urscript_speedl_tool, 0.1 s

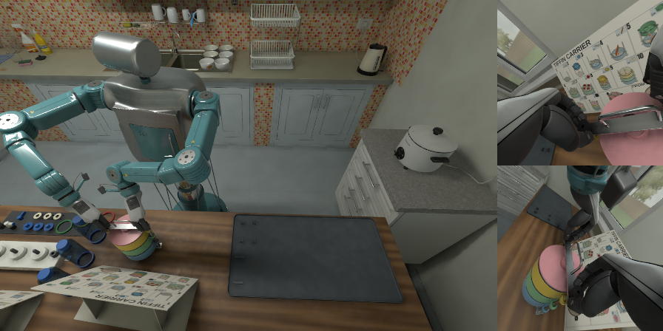R -564 783 407, 0 100 0, 81 0 -58, 22, tips 15 29 124, 21 65 125, 4 66 125. L -407 783 407, 0 100 0, -51 0 86, 20, tips 16 -29 124, 21 -65 125, 4 -64 125. Base. Camera 991, 0 74 67, 100 0 0

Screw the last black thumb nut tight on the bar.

speedl(in_tool([0.001, -0.005, 0.001, 0.02, 0.01, 1.30]), a=5) # right
rq_move(241) # right
set_thumb([0.009, -0.001, -0.003]) # right
set_index([0.000, 0.000, 0.000]) # right
set_middle([0.003, -0.012, -0.012]) # right
speedl(in_tool([0.004, 0.003, 0.002, 0.00, 0.00, 1.21]), a=5) # left
rq_move(241) # left
set_thumb([0.000, 0.000, 0.000]) # left
set_index([0.000, 0.000, 0.000]) # left
set_middle([0.000, 0.000, 0.000]) # left
set_base([0.000, 0.000, 0.00])
